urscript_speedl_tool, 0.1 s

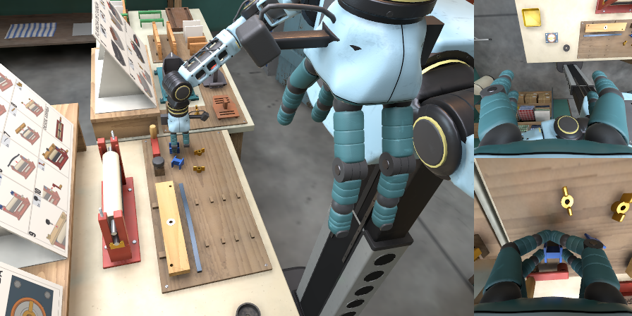R -126 800 878, 0 100 0, 17 0 -99, 0, tips 19 -8 125, 19 2 123, -19 20 130, -19 -19 130. L 97 217 234, 0 100 0, -22 0 98, 112, tips 19 66 131, 19 -66 131, -19 -66 131, -19 66 131. Base. Camera 1636, 5 69 72, 100 -7 0

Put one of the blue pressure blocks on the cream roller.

speedl(in_tool([-0.012, 0.008, -0.117, 0.00, 0.00, 0.00]), a=5) # right
rq_move(221) # right
set_thumb([0.000, -0.111, 0.052]) # right
set_index([0.000, 0.166, 0.089]) # right
set_middle([0.000, 0.174, 0.105]) # right
set_ring([0.000, -0.173, 0.105]) # right
speedl(in_tool([0.000, 0.000, 0.000, 0.00, 0.00, 0.00]), a=5) # left
rq_move(0) # left
set_thumb([0.000, 0.000, 0.000]) # left
set_index([0.000, 0.000, 0.000]) # left
set_middle([0.000, 0.000, 0.000]) # left
set_ring([0.000, 0.000, 0.000]) # left
set_base([0.000, 0.000, 0.00])
